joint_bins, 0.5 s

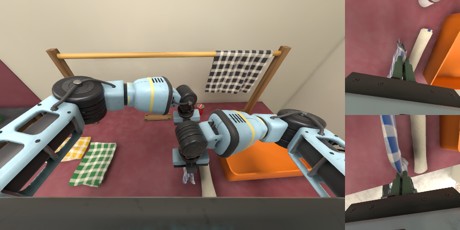R joints 87 23 -90 126 77 -99 102, 288 -68 967, 0 -10 -99, 2 -99 10, 3. L joints 103 1 -106 74 -81 69 -109, 470 -72 967, -1 -12 -99, 0 -99 12, 4. Torso joints 502. Base. Head 0 45. Camera 116 0 1430, 71 0 -70, 0 -100 0

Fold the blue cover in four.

143 148 105 138 132 128 123 2 116 108 136 103 127 113 122 3 128 128 128 128 128 128
